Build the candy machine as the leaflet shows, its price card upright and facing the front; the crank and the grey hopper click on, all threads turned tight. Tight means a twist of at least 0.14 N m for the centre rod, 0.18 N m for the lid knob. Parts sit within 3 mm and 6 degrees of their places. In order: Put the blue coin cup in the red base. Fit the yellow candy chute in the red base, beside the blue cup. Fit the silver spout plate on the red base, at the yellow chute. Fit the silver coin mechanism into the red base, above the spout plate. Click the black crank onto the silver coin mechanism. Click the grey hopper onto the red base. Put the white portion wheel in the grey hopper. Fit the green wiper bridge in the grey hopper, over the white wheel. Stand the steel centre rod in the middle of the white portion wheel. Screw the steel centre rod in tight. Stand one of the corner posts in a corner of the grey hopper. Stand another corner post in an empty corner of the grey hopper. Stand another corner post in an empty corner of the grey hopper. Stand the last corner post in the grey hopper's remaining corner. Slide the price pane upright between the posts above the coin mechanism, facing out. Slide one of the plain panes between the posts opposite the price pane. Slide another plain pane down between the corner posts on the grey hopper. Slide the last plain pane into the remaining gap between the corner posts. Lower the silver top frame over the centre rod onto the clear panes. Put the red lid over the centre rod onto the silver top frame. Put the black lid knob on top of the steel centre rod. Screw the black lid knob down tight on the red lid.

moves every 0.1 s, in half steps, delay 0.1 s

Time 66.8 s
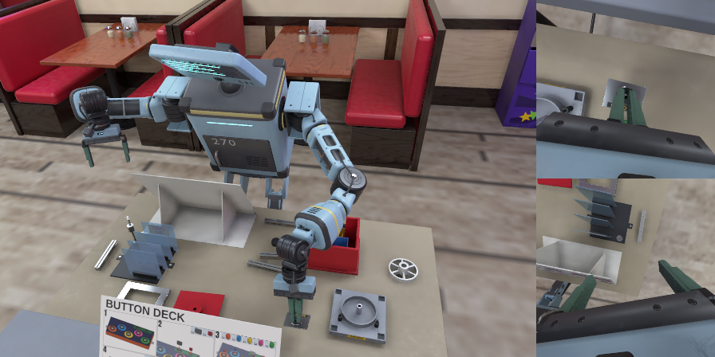C535 R355684539504598483402500480110e319664609 L510748425500592460406514530007e557692507

L521464524480564472500e564474528
L521464524479562470500e560470529
L521462526477560469500e557472532
L523462527476560466500
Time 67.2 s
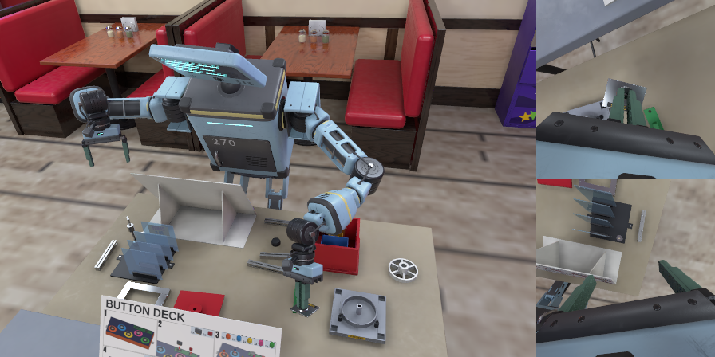C535 R355684539504598483402500480110e319664609 L514740431496585447435538566007e571687514

L523462525474558464500
L523462525475556462500
L523462527474554459500
L523462527472552457500
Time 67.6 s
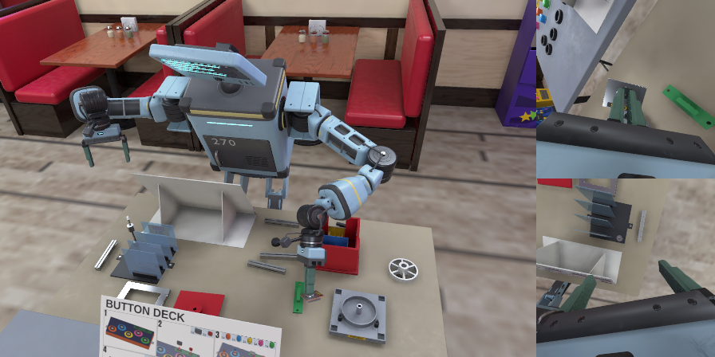C535 R355684539503598483402500480110e319664609 L519732436491575434481564575007e583682522

L523462527473550455500
L523462527471548454500
L523462527470546452500
L523462527471544450500
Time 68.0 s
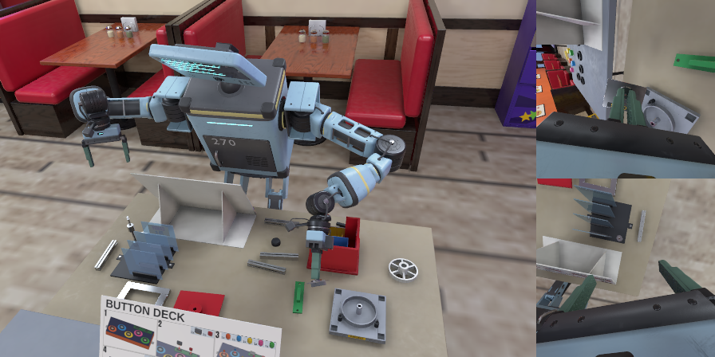C535 R355684539503598483402500480110e319664609 L525723443487561422537576554007e593676533

L521460526469542449500
L523462527467540447500
L522462529467536447500
L523460527468534445500
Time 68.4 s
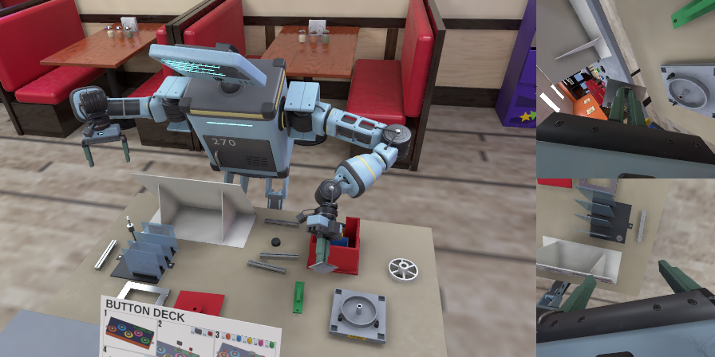C535 R355684539503598483402500480110e319664609 L529716448484550415572565524007e598673540

L523460527467532442500
L523462527466530444500
L519466525469524449500
L516472522474520457500
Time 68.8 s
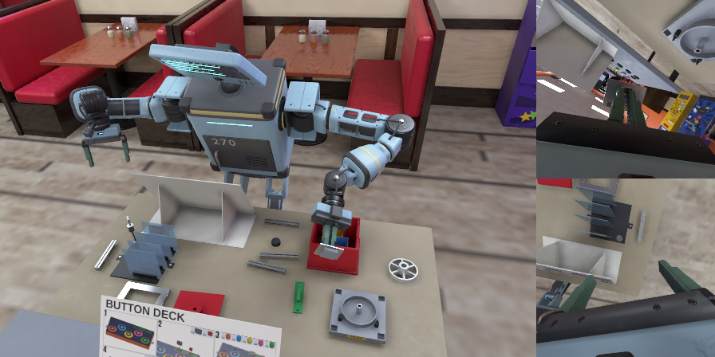C535 R355684539503598483402500480110e319664609 L534707454480535408595530491007e603669551

L512478515481514468500
L508486509488508479500
L504492506492504491500
hold
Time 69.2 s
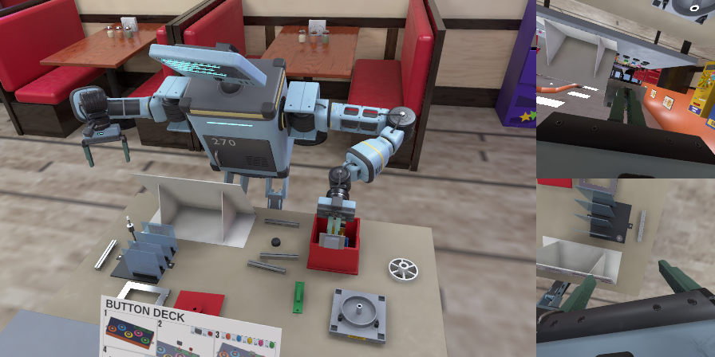C535 R355684539503598483402500480110e319664609 L536702457478527406598504478007e605666557

hold
hold
B497500500
B488500500
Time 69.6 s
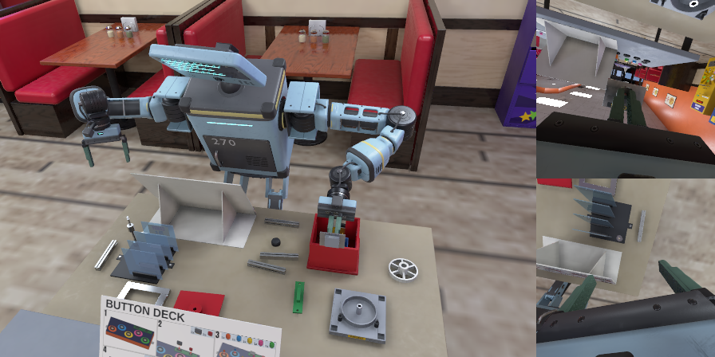C535 R355684539503598483402500480110e319664609 L537702458478526406597502477007e605666557

L499498502 B476499500
B464499501
B453499501
B445499501
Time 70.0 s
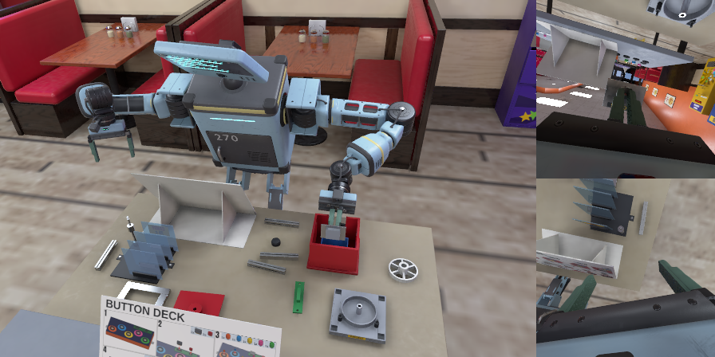C535 R358684550504598483402500480110e321664617 L539702469478526406597503478007e607666566

B440498500
B436498500
B435498501
B437498501
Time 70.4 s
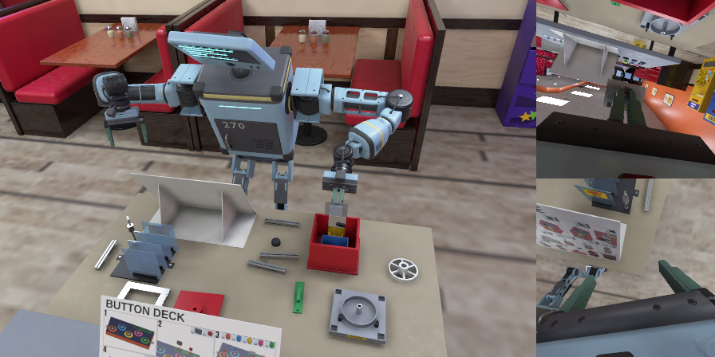C535 R363684576504598483402500480110e326664642 L545702495478526406597503478007e613666591

B442499501
B448499501
B457499501
B468499500
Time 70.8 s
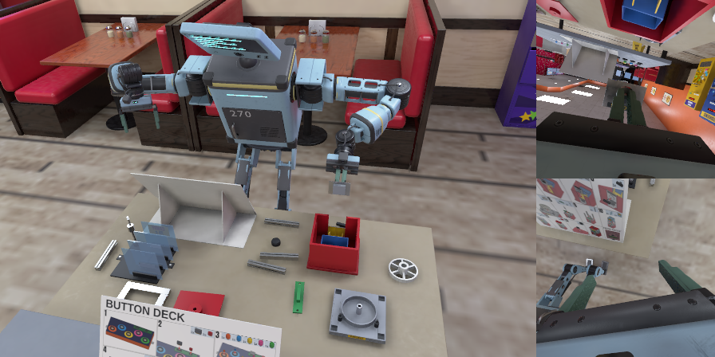C535 R369684600503598482402500480110e331664667 L551702520478525406598503478007e618666617

B480499500
hold
hold
hold
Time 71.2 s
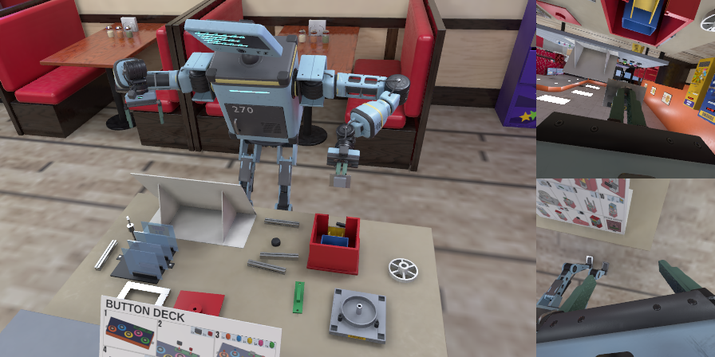C535 R370684607503598482402500480110e333664676 L552702527478525406598503478007e620666626

hold
hold
hold
hold
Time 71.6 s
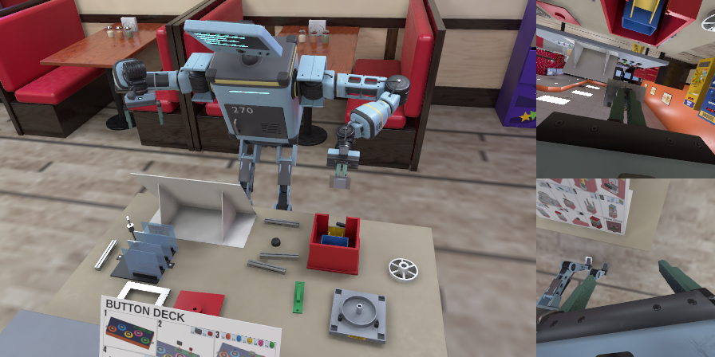C535 R370684606504598483402500480110e333664676 L552702526478526406598503478007e620666626

hold
L500510500
L500522500
L501538498
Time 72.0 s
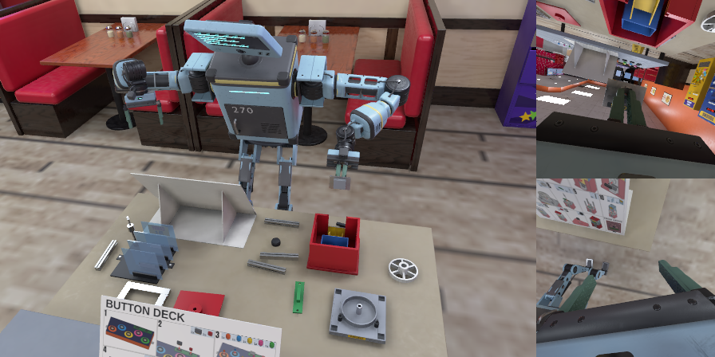C535 R370684606504598483402500480110e333664676 L552704526478526406598503478007e620666626

L501554498
L501570498
L501578498
L499574497
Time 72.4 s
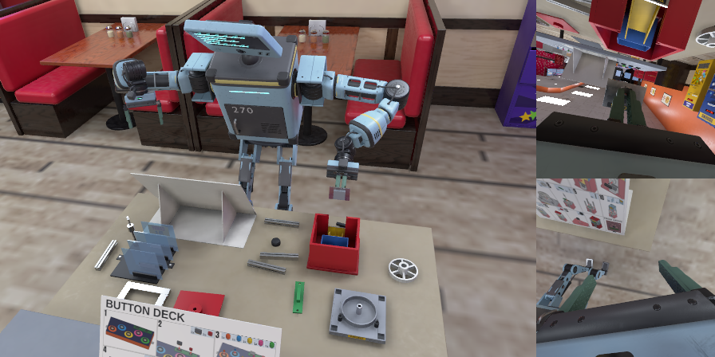C535 R370684606504598483402500480110e333664676 L552716525478525406598503478007e619669622

L501562498501498498500
L500544500
L500528500500500500500
L500514500
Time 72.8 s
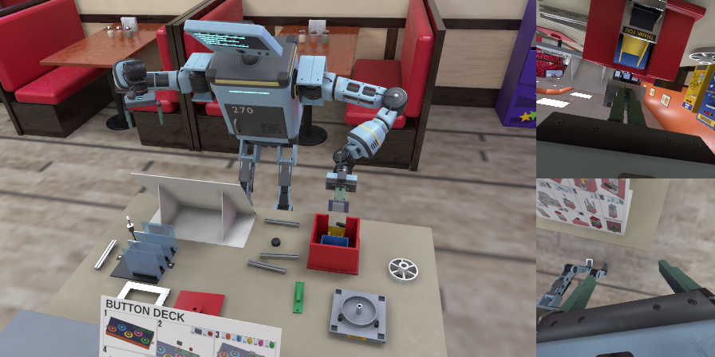C535 R370684606504598483402500480110e333664676 L552728525479526406598502479007e616674617

hold
hold
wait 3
L501498498
hold
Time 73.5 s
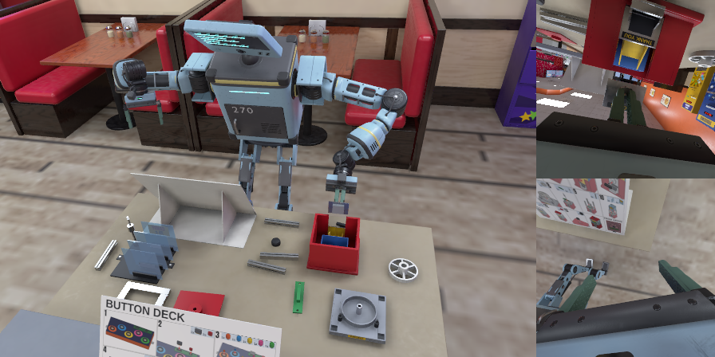C535 R370684606504598483402500480110e333664676 L552730525479526406598502479007e616675617

L500498500
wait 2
L500502500
L499506502
L499510502
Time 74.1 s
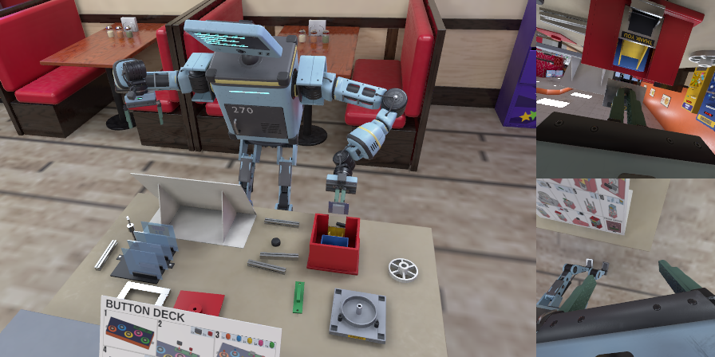C535 R370684606504598483402500480110e333664676 L552730525479526406598502479007e616675617

L499514502497500501500
L499514502
L499512502
L499508502
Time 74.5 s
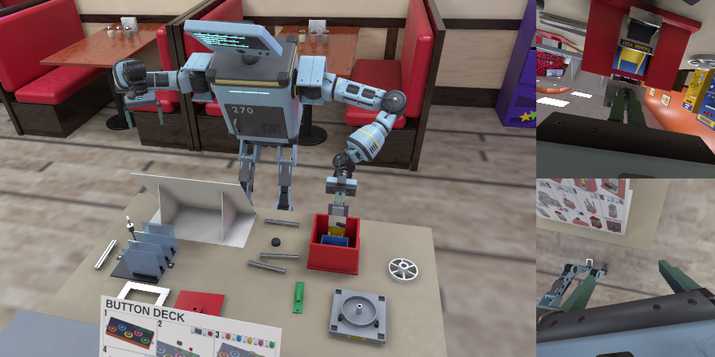C535 R370684606504598483402500480110e333664676 L552733525479525406598503479007e616677616

L500508500
L500506500
L500504500
hold
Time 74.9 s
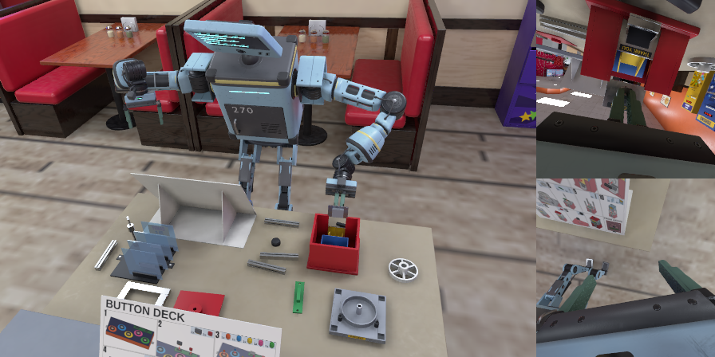C535 R370684606504598483402500480110e333664676 L552734525479525406598503479007e615678615

hold
hold
L500506500
L500514500
L499528502
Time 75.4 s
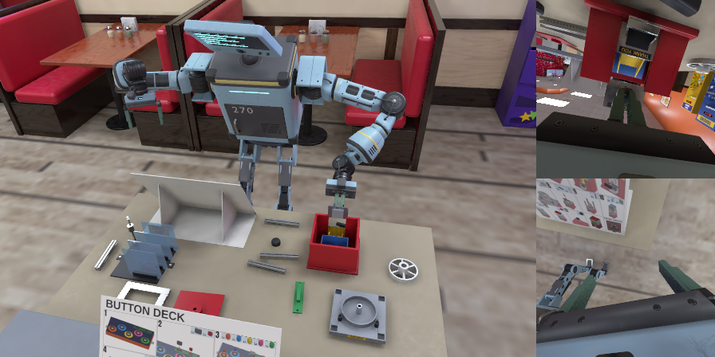C535 R370684606504598483402500480110e333664676 L552736525479525406598503479007e615678615

L499536502
L500536500
L500532500
L500524500
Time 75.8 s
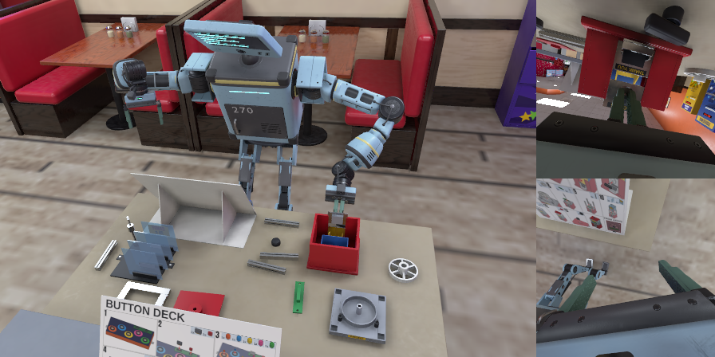C535 R370684606504598483402500480110e333664676 L552743525479525406598503479007e613682613

L500516500
L499508502
L500506500
hold
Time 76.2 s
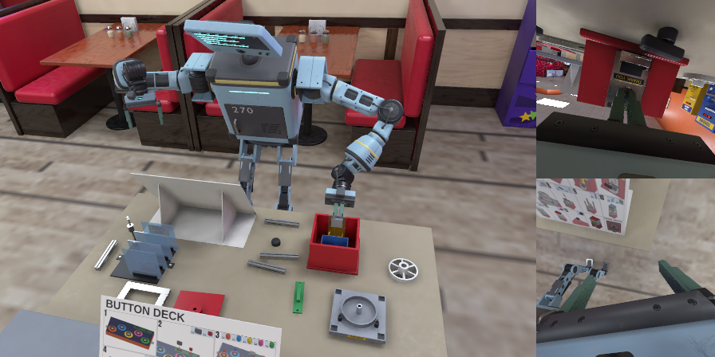C535 R370684606504598483402500480110e333664676 L552746525479525406598503479007e612684612

hold
hold
L502502501501500498517
hold
L500500500
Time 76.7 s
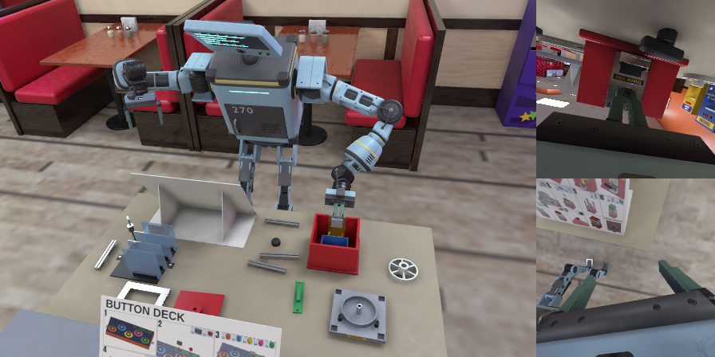C535 R370684606504598483402500480110e333664676 L552747525479525406598502479017e612684612

hold
L501498504
L502496513
L506494525
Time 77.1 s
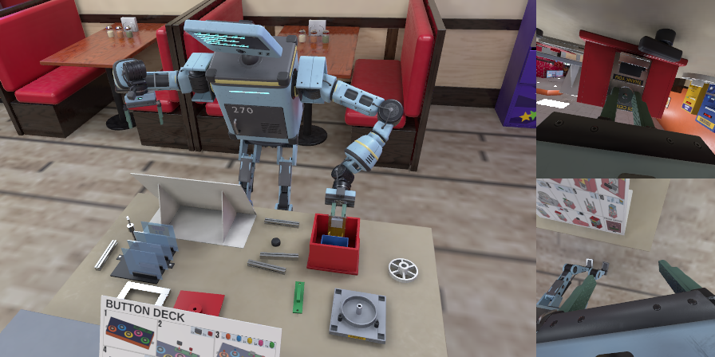C535 R370684606504598483402500480110e333664676 L552746526479525406598502479024e612684612

L509490537
L508490539
L506492532
L502496518
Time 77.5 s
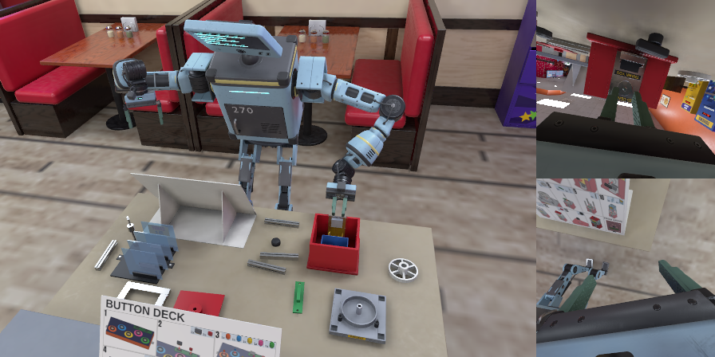C535 R370684606504598483402500480110e333664676 L554744533479525406598502479024e615681616

L500498506
hold
hold
L502492501504498508505
L502482501509496516510
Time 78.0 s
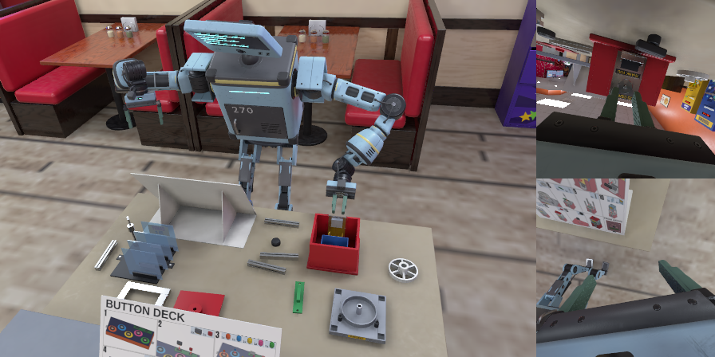C535 R370684606504598483402500480110e333664676 L554744535479525406598502479024e616680617

L502468501517492525500
L500454500524486536505
L503440499531482546500
L502434501535478552506
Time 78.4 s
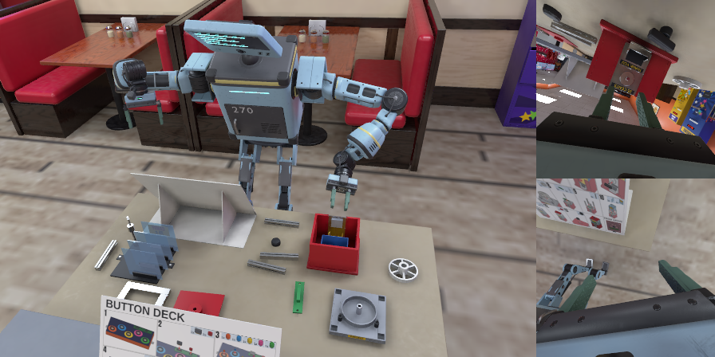C535 R370684606504598483402500480110e333664676 L554737535480532408597522486039e618674620

L503430503535474552500
L501432503534474550505
L502436501533472547500
L502436501533470545505e506484519
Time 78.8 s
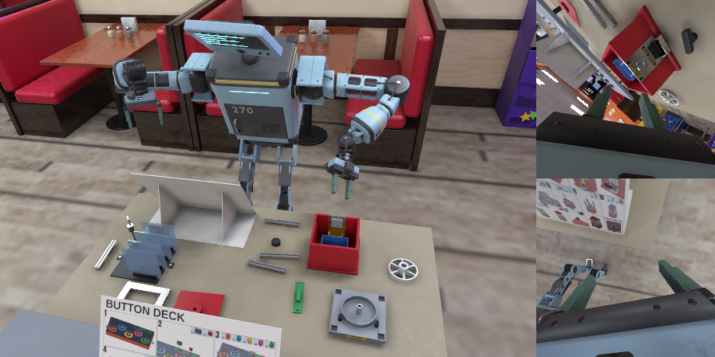C535 R370684606504598483402500480110e333664676 L555723535480547414581557512050e620665627

L505440504535468546500e501492515
L505444504535464546505
L509464505536462544500
L511488506536460544505
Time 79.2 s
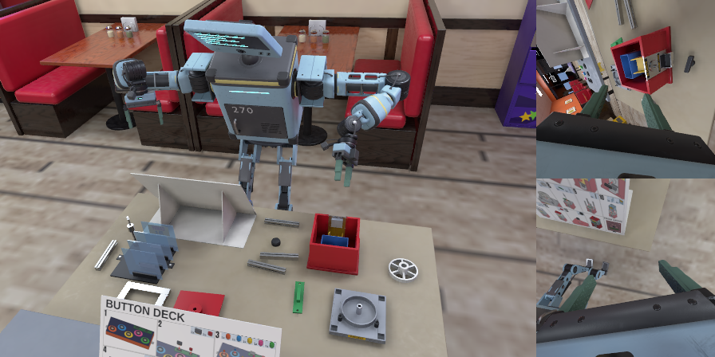C535 R370684606504598483402500480110e333664676 L556710536481561423552573545060e621663631

L511520504536456542500
L511546504535454539503
L509566505535452535500
L504576506533450532500
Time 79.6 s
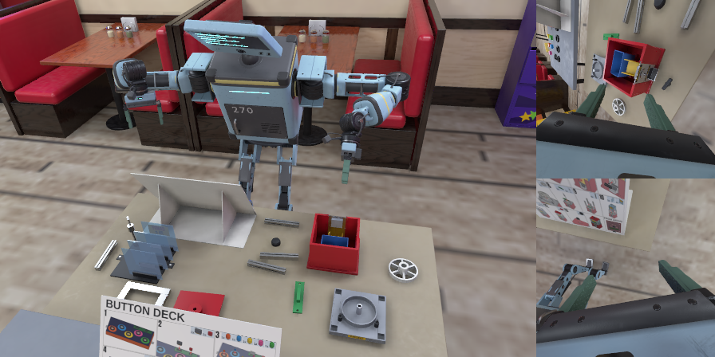C535 R370684606504598483402500480110e333664676 L558712537482574436509566574068e621663628

L502580505533450532500
L502580505534448531500
L504578506533446528500
L504578508532444524500
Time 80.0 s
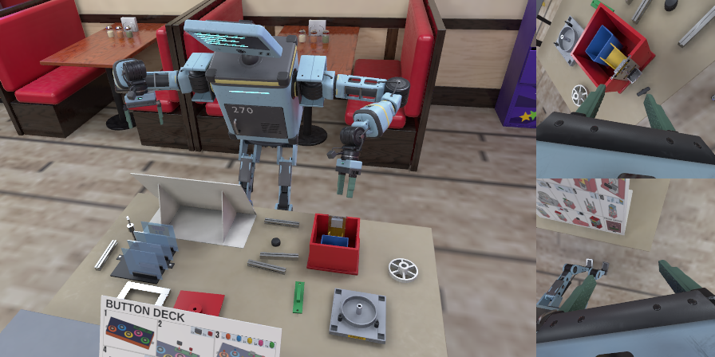C535 R370684606504598483402500480110e333664676 L559729538484585450465543583068e619667621

L504578508533442522500
L502578505532442519500
L502572505528446516500
L502562505525452513500
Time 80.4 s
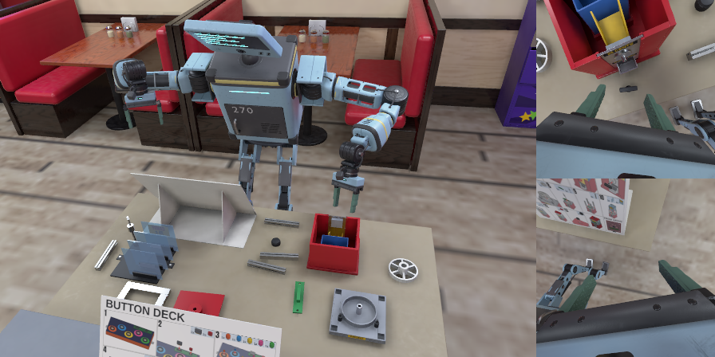C535 R370684606504598483402500480110e333664676 L560746539487593465427515567068e615673614

L501546503518464508500
L501530503513476505500
L501516503506488502500
L500504500502496501500
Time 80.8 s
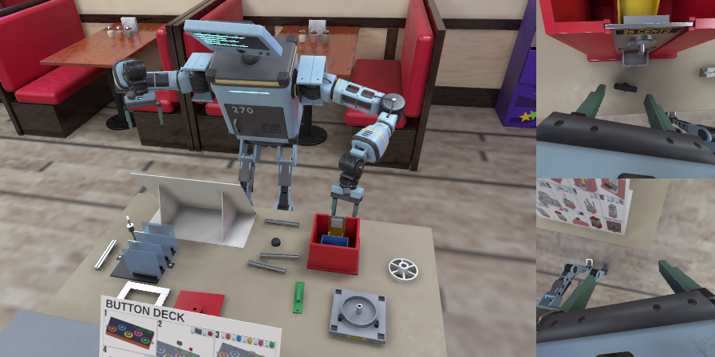C535 R370684606504598483402500480110e333664676 L560757540489597476411501545068e612678609

L500500500
hold
hold
L499506497
L496512494500498500500
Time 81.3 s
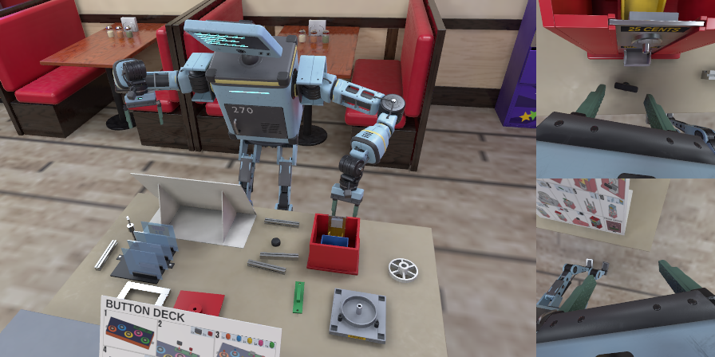C535 R370684606504598483402500480110e333664676 L560757540489597477410500543068e612678609

L494522492e492504487
L495528490498498499500
L497526490
L497520497
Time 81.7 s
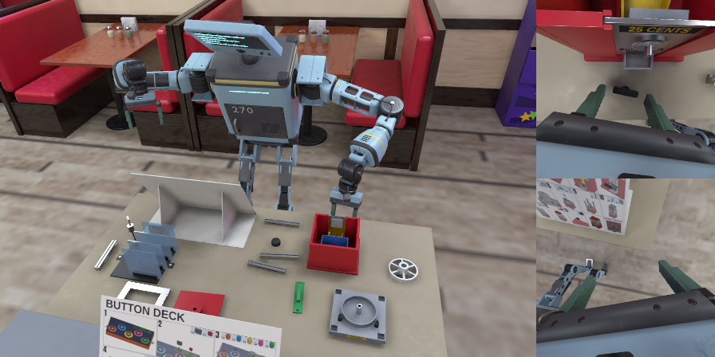C535 R370684606504598483402500480110e333664676 L559761538489597476409500542068e610680607

L499510497
hold
hold
L500500500500500500460
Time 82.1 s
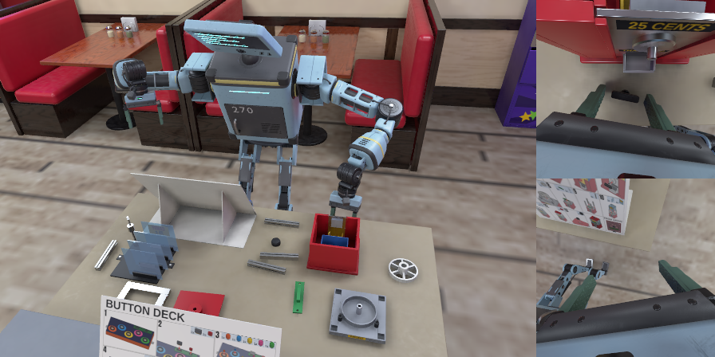C535 R370684606504598483402500480110e333664676 L559764538490597476409501542068e610681606

L500500500500500500460
L500500500500500500460
L500500500500500500460
L500500500500500500490
